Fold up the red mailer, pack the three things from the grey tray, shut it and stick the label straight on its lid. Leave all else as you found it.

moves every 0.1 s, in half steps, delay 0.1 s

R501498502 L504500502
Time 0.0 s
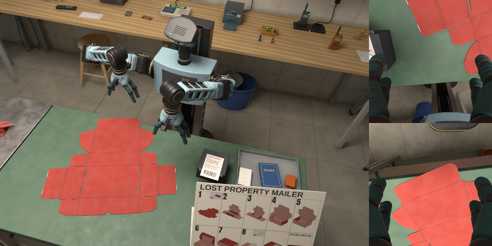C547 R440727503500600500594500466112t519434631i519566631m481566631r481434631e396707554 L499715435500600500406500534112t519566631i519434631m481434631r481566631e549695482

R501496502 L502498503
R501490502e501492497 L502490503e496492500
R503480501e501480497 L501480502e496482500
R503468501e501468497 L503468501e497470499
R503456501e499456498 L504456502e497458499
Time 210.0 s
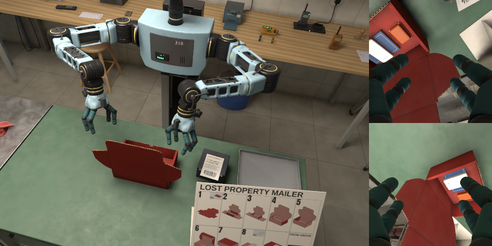C547 R430708437505594465563524574080t519451631i519547631m481549632r481452632e380665517 L508708415489595470566484426057t519537631i519463631m481463631r481537631e585659460

R504468418479432531500t500512500i500490500m500489500r500511500 L499472463475590478500e506492504
R505472400481440528500t500506500i500495500m500491500r500505500 L495474459473590479500e501490502
R504480394486460519500t500505500i500497500m500495500r500505500 L492476451473592479500
R504488403t500504500i500493500m500495500r500506500 L488480442473588479500
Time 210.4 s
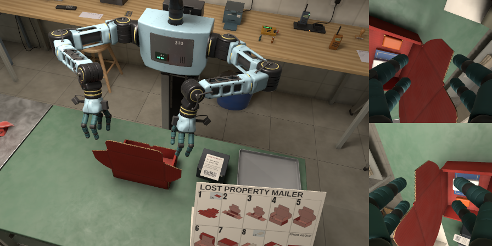C547 R431703423505590457526540588060t519461631i519538631m481538631r481461631e384664510 L508704409483592464519467407057t519537631i519463631m481463631r481537631e587658460

R502494434t500512499i500482498m500484498r500518498 L482488434480566485500
R501498467t500501500i500500499m500499500r500501500 L477496432487542490500
Rt500497500i500505500r500496500 L480500450
L487500475495508498500
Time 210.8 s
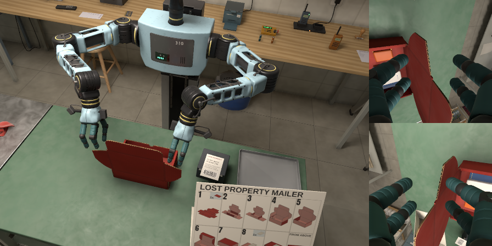C547 R431702412504590456520543588046t519468631i519530630m481531631r481470631e390663502 L505702397478590463482458411057t519537631i519463631m481463631r481537631e583658459

R500498504500500500500
R502498504
hold
hold
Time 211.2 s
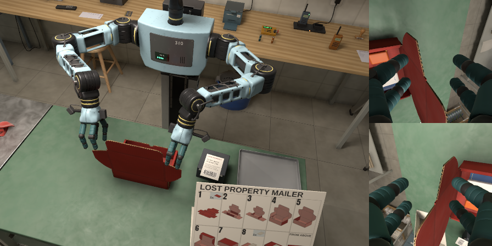C547 R431702412504590456520543588055t519464631i519536631m481535631r481465631e390663502 L504702395478590461480457412057t519537631i519463631m481463631r481537631e581659458

R499536498506500498500t500503500i500496500m500496499r500504500 L502536499506500499500t500495500i500505500m500505500r500495500
R500570496510500498500t500510499i500485498m500485498r500515498 L501570497512500497500t500489500i500511500m500511500r500489500
R501592497512500497500t500510500i500490500m500490500r500510500e512528486 L502592499512500497500t500488500i500512500m500512500r500488500e483528490
R503586501510500498500t500512500i500488500m500489500r500512500 L501586502510498498500t500488500i500512500m500512500r500488500e489528494
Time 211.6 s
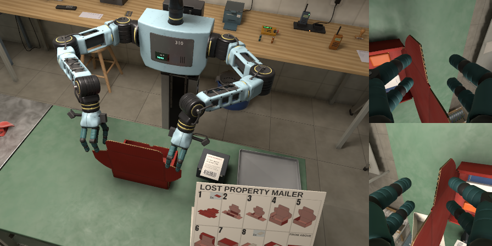C547 R431708411505591459520539590041t519470630i519528630m481528630r481472630e391665501 L504709395478591465479461410043t519529631i519470631m481470631r481530631e580660457

R502562506t500511501i500490501m500489501r500510501 L502564506506498499500t500488500i500512500m500512500r500488500e491520495
R501538508504500498500t500504500i500496500m500496500r500504500 L503538507506500499500t500494500i500505500m500505500r500495500
R501522506504500498500t500504500i500495500m500495500r500505500 L502520506t500494500i500506500m500505500r500495500
R500514504t500505500i500495500m500495500r500505500 L502512504t500494500i500506500m500505500r500495500
